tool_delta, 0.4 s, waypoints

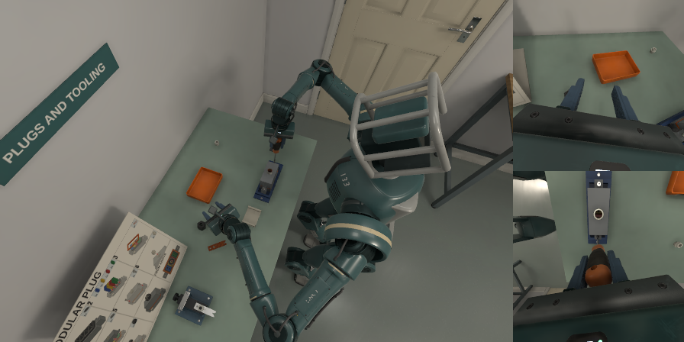R 97 893 651, -1 100 0, -99 -1 11, 33. L -156 973 398, -54 57 62, 75 -1 66, 50. Base. Camera 1096, 1 86 51, 100 -2 0

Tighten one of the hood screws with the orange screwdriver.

R500500502499499599467 L501500500500500500501 B500500500
